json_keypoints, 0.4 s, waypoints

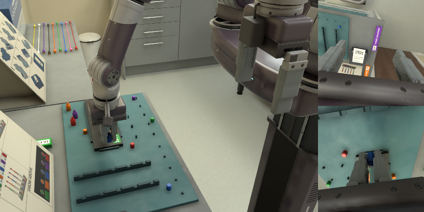R 476 -86 83, 1 -10 -99, 100 5 1, 16. L 269 276 406, 0 1 -100, 0 100 1, 94. Base. Camera 556 636 644, -26 -80 -54, -95 30 1
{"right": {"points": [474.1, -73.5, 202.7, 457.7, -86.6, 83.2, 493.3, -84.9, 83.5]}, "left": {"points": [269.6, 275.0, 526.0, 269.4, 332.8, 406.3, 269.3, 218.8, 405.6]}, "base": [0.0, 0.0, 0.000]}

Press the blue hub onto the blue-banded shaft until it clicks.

{"right": {"points": [473.7, -80.7, 303.0, 465.1, -95.4, 183.8, 484.9, -92.3, 183.7]}, "left": {"points": [268.8, 275.0, 526.2, 268.9, 332.8, 406.6, 268.8, 218.8, 405.8]}, "base": [-0.1, 0.0, 0.000]}
